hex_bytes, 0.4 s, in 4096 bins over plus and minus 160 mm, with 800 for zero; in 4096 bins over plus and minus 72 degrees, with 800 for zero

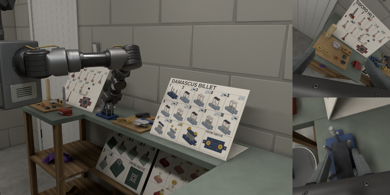R -228 435 1586, -38 83 40, 72 0 70, 47. L -836 131 1723, 60 64 48, 79 -36 -50, 110. Base. Camera 1306, 0 23 97, 100 -1 0

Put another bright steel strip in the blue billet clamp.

95A8015C1800800800925800800800800800800000800800800
